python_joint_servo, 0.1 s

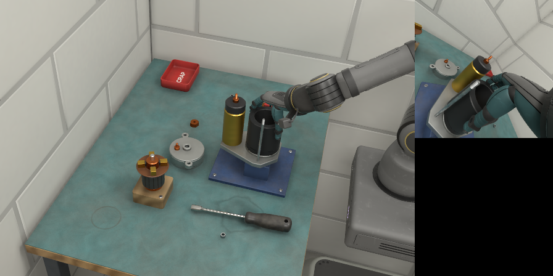R joints 13 -15 36 134 -48 46 96, 408 43 148, 15 -10 -98, 75 -64 18, 77, tips 11 -7 104, 19 84 104, 0 82 110. Torso joints 464. Base. Camera 320 977 901, 18 -73 -66, -96 -27 4
arm.servo_j([0.221, -0.265, 0.632, 2.334, -0.843, 0.800, 1.676])
arm.gripper.move(0.077)
arm.move_thumb(0.011, -0.007, 0.104)
arm.move_index(0.019, 0.084, 0.104)
arm.move_middle(0.000, 0.082, 0.110)
torso.move(0.464)
base.move(0.000, 0.000, 0.000)

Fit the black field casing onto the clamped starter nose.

arm.servo_j([0.222, -0.261, 0.634, 2.335, -0.847, 0.798, 1.681])
arm.gripper.move(0.080)
arm.move_thumb(0.011, -0.009, 0.103)
arm.move_index(0.019, 0.087, 0.104)
arm.move_middle(0.000, 0.084, 0.109)
